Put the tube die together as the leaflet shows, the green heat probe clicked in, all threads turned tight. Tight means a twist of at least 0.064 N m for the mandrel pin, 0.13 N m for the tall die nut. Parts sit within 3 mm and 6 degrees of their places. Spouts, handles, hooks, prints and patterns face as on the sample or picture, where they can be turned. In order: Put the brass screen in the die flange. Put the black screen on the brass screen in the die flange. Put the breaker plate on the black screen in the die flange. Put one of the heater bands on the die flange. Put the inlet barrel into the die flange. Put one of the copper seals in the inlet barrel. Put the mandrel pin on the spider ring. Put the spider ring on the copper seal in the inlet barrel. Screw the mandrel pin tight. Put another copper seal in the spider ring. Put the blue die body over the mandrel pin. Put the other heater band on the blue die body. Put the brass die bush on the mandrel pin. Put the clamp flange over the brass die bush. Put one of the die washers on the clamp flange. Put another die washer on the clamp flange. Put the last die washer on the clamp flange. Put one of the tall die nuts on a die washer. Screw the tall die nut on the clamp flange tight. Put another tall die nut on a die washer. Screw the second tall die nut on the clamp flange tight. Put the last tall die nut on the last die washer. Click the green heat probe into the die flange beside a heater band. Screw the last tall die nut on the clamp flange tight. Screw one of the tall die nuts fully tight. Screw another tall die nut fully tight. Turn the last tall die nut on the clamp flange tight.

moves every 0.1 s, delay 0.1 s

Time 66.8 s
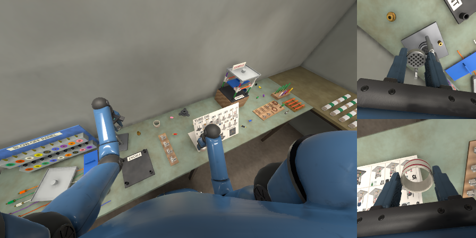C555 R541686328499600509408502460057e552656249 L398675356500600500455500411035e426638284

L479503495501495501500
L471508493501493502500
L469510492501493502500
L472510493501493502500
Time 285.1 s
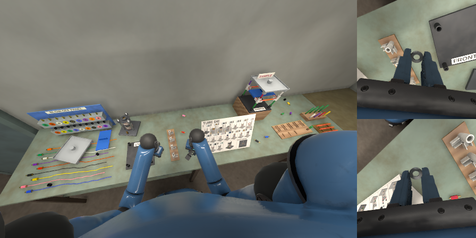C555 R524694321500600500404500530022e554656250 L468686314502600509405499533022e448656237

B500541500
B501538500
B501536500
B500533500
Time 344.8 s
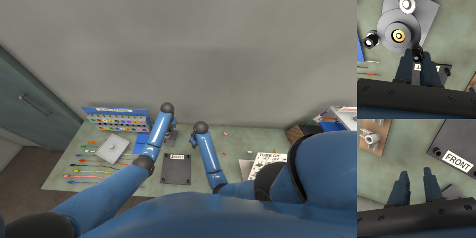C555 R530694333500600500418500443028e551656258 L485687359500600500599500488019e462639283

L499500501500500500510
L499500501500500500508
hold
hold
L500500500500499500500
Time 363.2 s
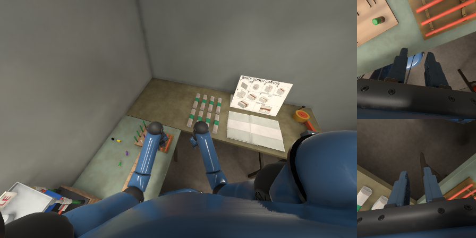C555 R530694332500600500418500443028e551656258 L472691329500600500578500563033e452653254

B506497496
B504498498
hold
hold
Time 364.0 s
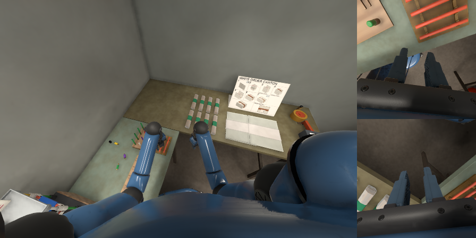C555 R530694333500600500418500443028e551656258 L468691329500600501572499569033e451654254

L453495503504465500500
L449495503505463500500
L448495504505462500500
L448496504505462499500
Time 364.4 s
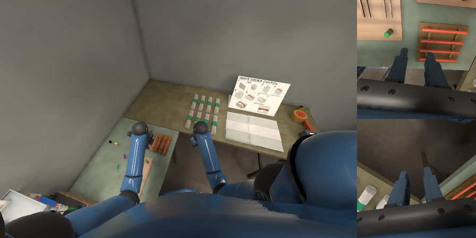C555 R530694332500600500418500443028e551656258 L449689331498600506530495595033e447655251

L449498504505463499500
L448500504505463499500
L448503506505462498500
L449506507506462497500
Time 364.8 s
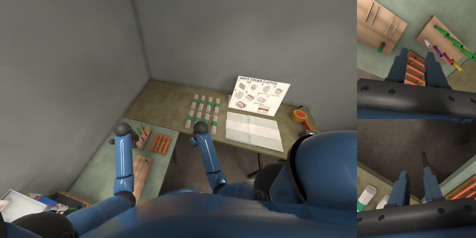C555 R530694332500600500418500443028e551656258 L426688332495599512473487595033e443654251

L450510508506463497500
L451514510506464497500
L453518512506465496500
L454520514506465496500
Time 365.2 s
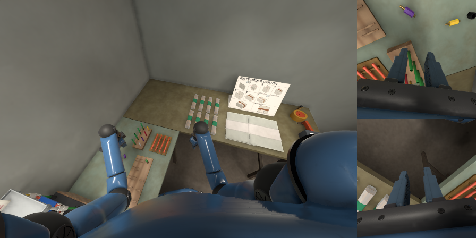C555 R530694333500600500418500443028e551656258 L403693336492598517425483564033e438653254

L456522516507464495500
L458524517507464495500
L458526517507464494500
L459526517507464494500
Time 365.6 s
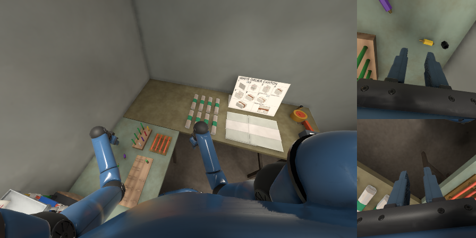C555 R530694332500600500418500443028e551656258 L383702342489597521402486513033e430650260

L462525517507466494500
L467522516507471495500
L476516511505479496500
L487510507503487497500
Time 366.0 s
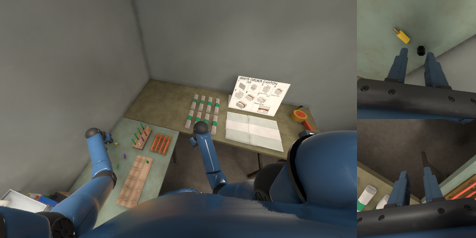C555 R530694332500600500418500443028e551656258 L366713348487596525407497463033e420644269

L495504504502494499500
L499500501
hold
hold
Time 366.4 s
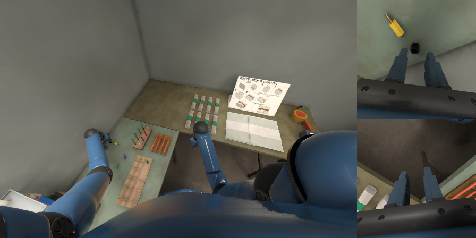C555 R530694332500600500418500443028e551656258 L362716350486595526413501451033e417642272

hold
hold
L500500501
L501500502
hold
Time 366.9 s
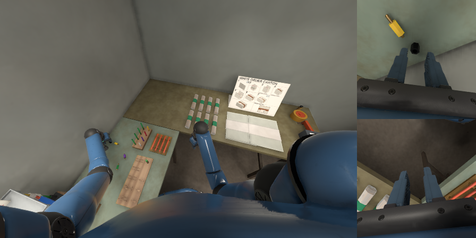C555 R530694332500600500418500443028e551656258 L363716351486595526412500452033e417642272

L500500500
hold
hold
L500505501
L500511502
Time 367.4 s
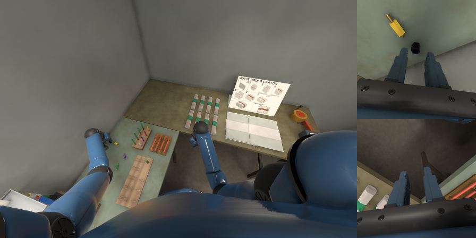C555 R530694332500600500418500443028e551656258 L363717351486595526412500452033e417642273

L500515504
L499516505
L498515504
L498511503
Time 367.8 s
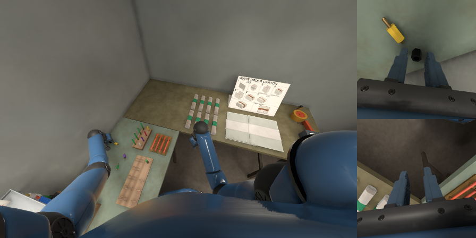C555 R530694332500600500418500443028e551656258 L362723353486595526412500452033e415639276

L499506502
hold
hold
L500499499500499500474
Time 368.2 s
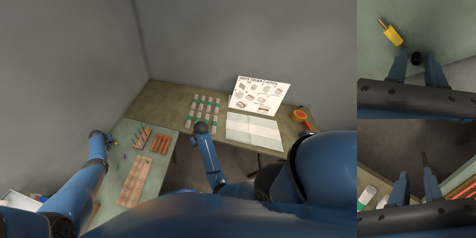C555 R530694332500600500418500443028e551656258 L362726353486595526412500452033e413636279

hold
hold
hold
hold
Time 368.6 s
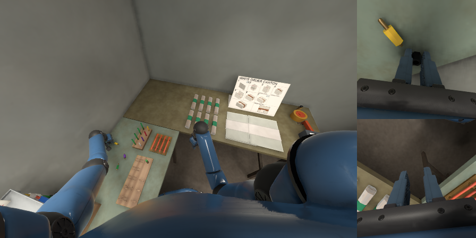C555 R530694332500600500418500443028e551656258 L362726353486595526413500451019e413636279

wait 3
L502497497
L504493492
L509494484
L512497477
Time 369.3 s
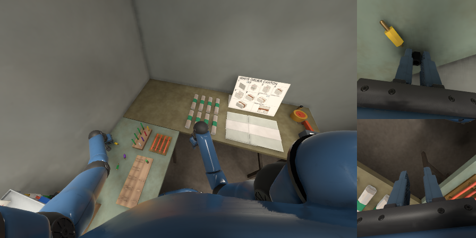C555 R530694332500600500418500443028e551656258 L363724351486595526413500451019e415639276

L514500475
L512501478
L508504486
L503507494
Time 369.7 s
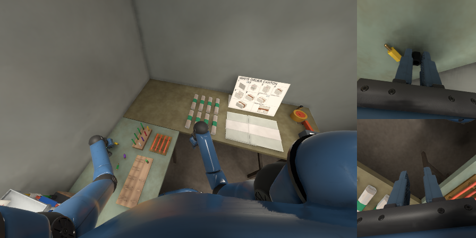C555 R530694333500600500418500443028e551656258 L368724342486595526413500451019e423647265

L501505498
hold
hold
hold
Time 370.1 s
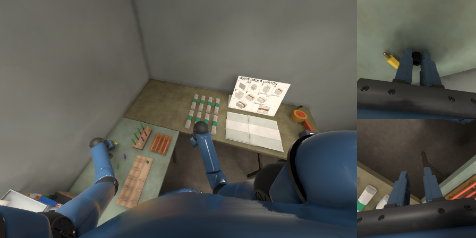C555 R530694332500600500418500443028e551656258 L369726340486595526413500451019e424648263

hold
L500500500500501500515
hold
hold
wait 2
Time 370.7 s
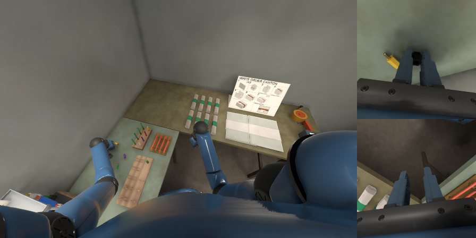C555 R530694332500600500418500443028e551656258 L369726340486595526412500452019e424648263

hold
L500498500
L500492500
L500486500499501500500
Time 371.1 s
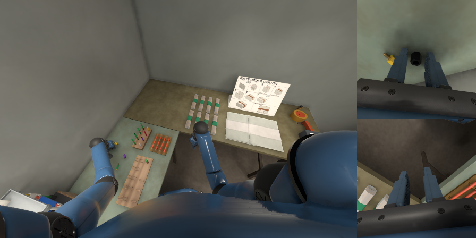C555 R530694332500600500418500443028e551656258 L369726340486595526412500452034e424648263

L499481500494508499500
L499480501489517498497
L499485503485524496500
L499493503482528495500
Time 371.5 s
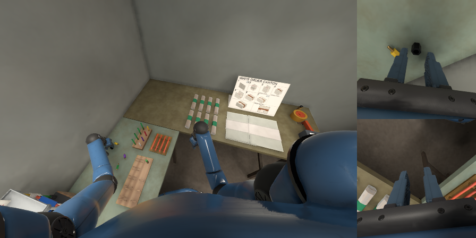C555 R530694333500600500418500443028e551656258 L369718340490598520407498463034e422646266

L499498502486522496500
L500501501492514497500
L500501500496506499500
hold
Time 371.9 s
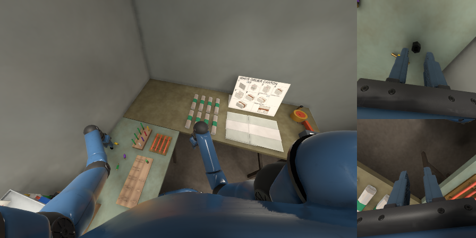C555 R530694332500600500418500443028e551656258 L369717341500600501400500496031e414637277

L501499499500500500500
hold
L500501500
L500505500
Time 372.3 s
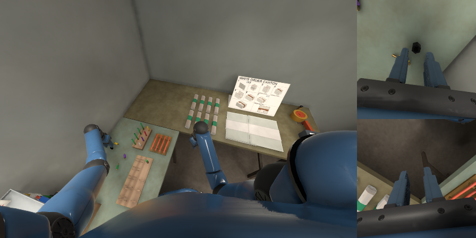C555 R530694333500600500418500443028e551656258 L369717341500600500400500497031e413637279

L501509500
L501513499
L501515499
L500514499
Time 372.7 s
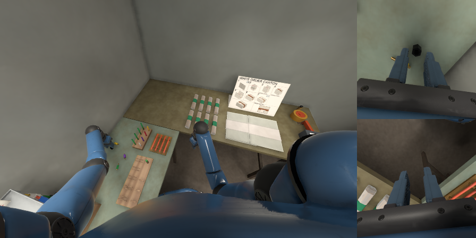C555 R530694332500600500418500443028e551656258 L369721341500600500400500497031e413636279

L500510500
L500505500
hold
hold
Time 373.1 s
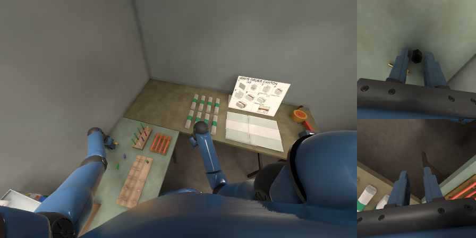C555 R530694332500600500418500443028e551656258 L369725341500600500400500497031e411634282

L500500500500500500477
hold
L500499500
hold
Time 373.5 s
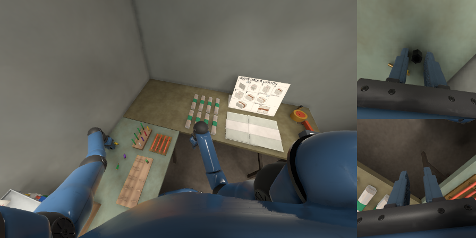C555 R530694332500600500418500443028e551656258 L369725341500600500400500497031e411633282

hold
hold
hold
hold
R494501498500499501500 L500493500
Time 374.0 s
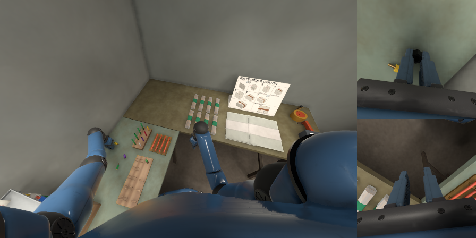C555 R530694332500600500418500443028e551656258 L369725341500600500400500497016e411634282

R486502496501497502500 L501484500500499500500
R475504493502494504500 L509475500502495499500
R465505491502491506500 L518467499504490499500
R458507488502489507500 L529463497505485498500
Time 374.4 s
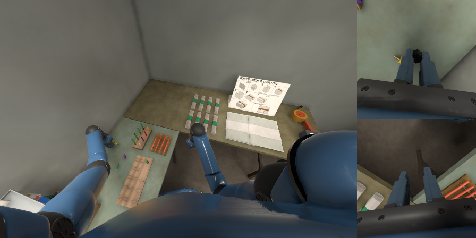C555 R522696330496600502422498437028e551656257 L372717341501600502400501492016e415638277

R453508487503488507500 L537462497506481497500
R450508487504488508500 L541463497507479496500
R450507488504488508500 L542463497507479495500
R449507487505487508500 L542464497507480494500
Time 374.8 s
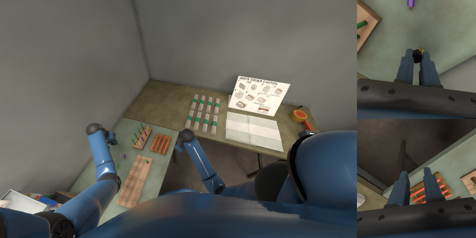C555 R501699325485599505435493424028e551656255 L387700340502599513407507464016e426648266

R449507487505487508500 L542464497507480493500
R450507487505488508500 L542464497506480493500
R450507488506488507500 L543465498506480493500
R450507487506488507500 L543465498507481492500
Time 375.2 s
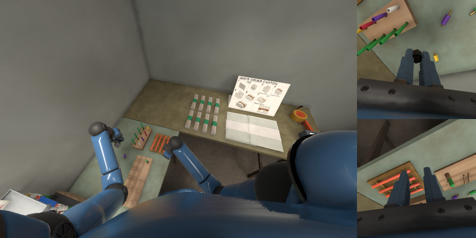C555 R479702319473596508451493413028e550656256 L406684339505597524423519440016e434652257

R450507487506489508500 L544465498507481491500
R453506488506490507500 L544465498507481491500
R458505490506490506500 L544465498507482491500
R468503493504493505500 L543466498506483490500
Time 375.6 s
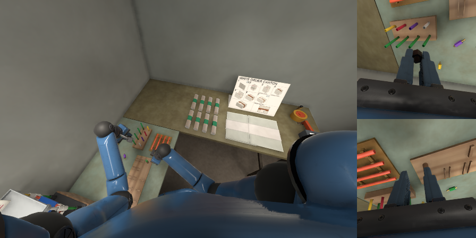C555 R458706313462592511467498406028e545656259 L425669338508593537446535423016e440654251

R480502495503496503500 L544466498506483489500
R491501498 L544465498506483489500
R498500500500499501500 L544465498506483489500
L544465498507484488500
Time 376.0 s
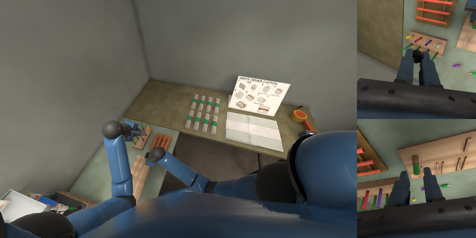C555 R451707311459590512472500404028e542656260 L444654337511587547474548417016e444655249

L543465498507484488500
R500500500 L540466498506485488500
L537469498505487488500
L528477499504490491500
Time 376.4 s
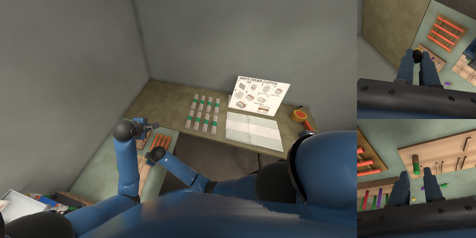C555 R450707311458590512472500404028e542655261 L462639336513580559503559419016e448654252

L518486499502493494500
L509493499
hold
hold
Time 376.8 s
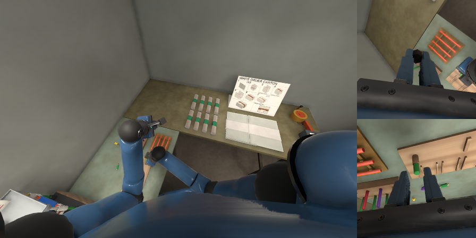C555 R450707311458590512472500404028e542655260 L469633336513577562514560422016e451653255

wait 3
L500500500
hold
R500500500
hold
hold
R497503502
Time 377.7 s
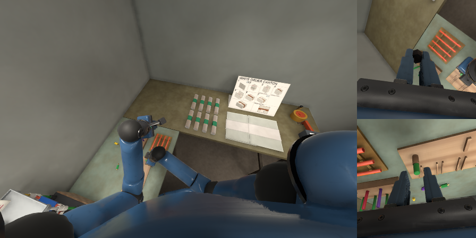C555 R451707311458590512472500404028e542655260 L469633336513577562514560421016e451653255

R494507503
R491511503
R489514503
R490515503
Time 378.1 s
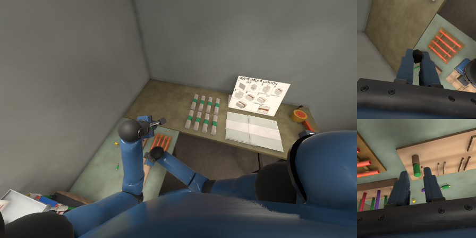C555 R447711313458590512472499404028e540655262 L469633336513577562514560421016e451653255

R492515503
R494513502
R496510501
hold
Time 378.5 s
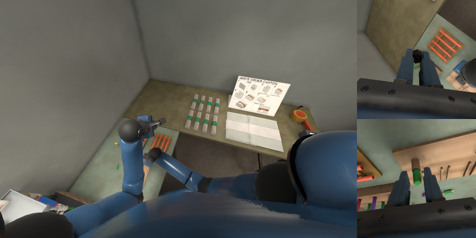C555 R444717314458590512472499404028e536654264 L469633336513577562514560421016e451653255

hold
R500500499500500500472
hold
R500500500
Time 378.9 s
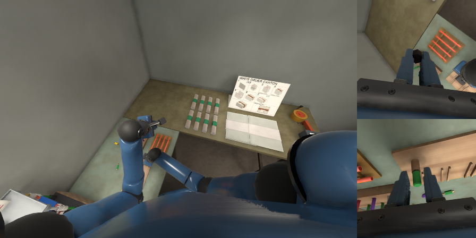C555 R444718314458590512472500404028e535654264 L469633336513577562514560421016e451653255

hold
hold
hold
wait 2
R500493500
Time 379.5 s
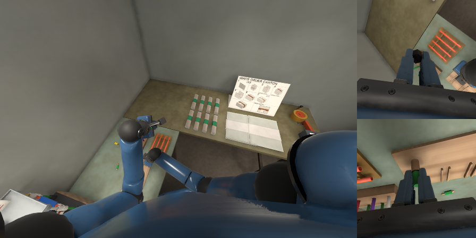C555 R444718314458590512472499404012e535654264 L469633336513577562514560421016e451653255

R502484500500501500500
R509475501498506499500
R520470502494513499500
R535472504490522498500
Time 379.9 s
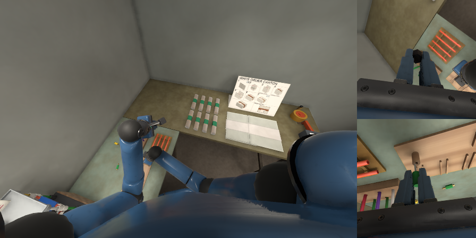C555 R447709314459591512466497406012e537654263 L469633336514577562514560421016e452653255

R548478506488530497500
R554483507487534497500
R555486506487536497500
R555486506488537496500
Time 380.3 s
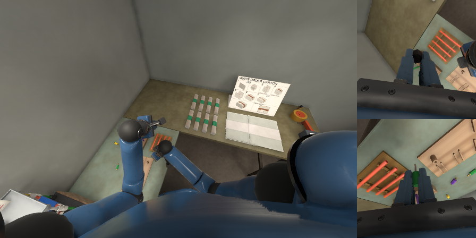C555 R467700317468594512428484432012e545656259 L469633336514577562514560421016e451653255

R555486507489537496500
R555487507490537496500
R556488506491538495500
R556487506492538495500
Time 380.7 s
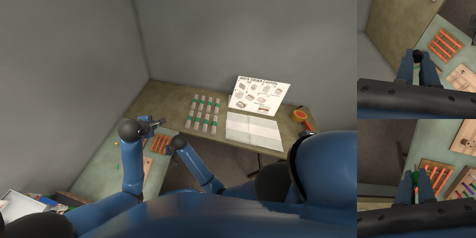C555 R491694320480597511403482484012e552656254 L469633336514577562514560421016e451653255

R555487506493538495500
R553488506494537495500
R548489505496534496500
R536491504497526497500
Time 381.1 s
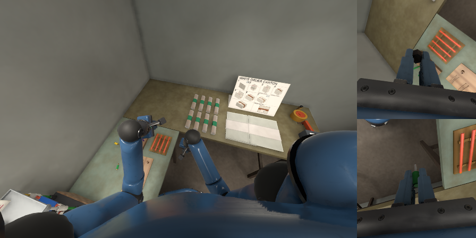C555 R515688323492599509409489539012e554656250 L469633336513577562514560421016e451653255

R522495502498516497500
R510498501499508498500
R503499501
hold
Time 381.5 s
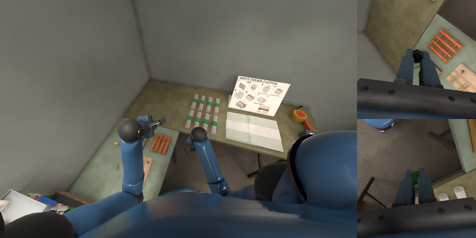C555 R523686323496600508419492558012e554656250 L469633336513577562514560421016e451653255

hold
hold
B499501503
B496504507
B492507512
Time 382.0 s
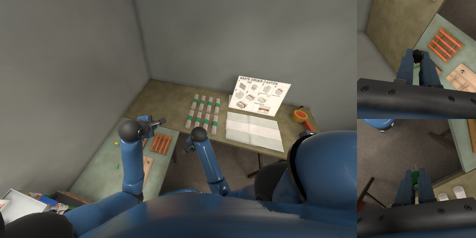C555 R523686323496600508419492558012e554656250 L469633336513577562514560421016e451653255

B488510518
B484513524
B481515528
B478517532
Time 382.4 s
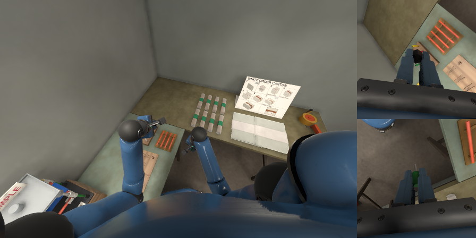C555 R523686323496600508419492558012e555656250 L469633336513578562514560421016e452653256

B476519537
B473522541
B470524545
B467526549
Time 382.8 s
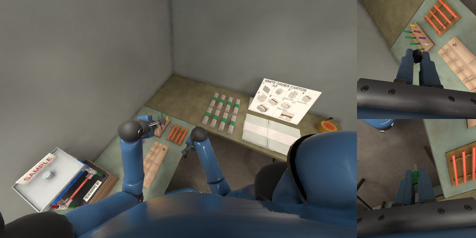C555 R523687323496600508419492558012e555656250 L469633336513578562514560421016e453653257

B465527553
R500499498501500500500 B463529556
B461530559
B459531561
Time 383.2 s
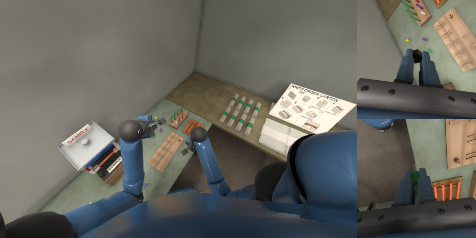C555 R523686323496600508419492558012e556656251 L469633336514577562514560421016e454653258

B458532563
B457533565
B455534567
L500499499 B454535568
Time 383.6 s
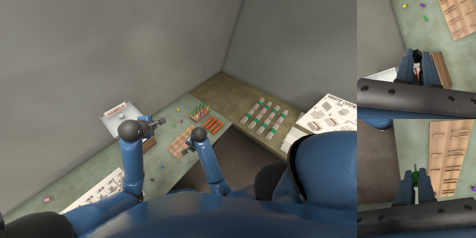C555 R523687323496600508419492558012e556656250 L469633336513577562514560421016e454653259

B454535568
B455534568
B455534567
B455534567
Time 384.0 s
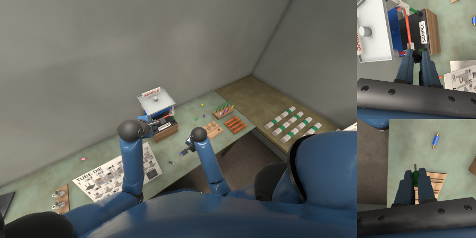C555 R523686324497600509419492558012e557656251 L469633336514577562514560421016e455653259

B456533566
B457533564
B458532562
B460531560
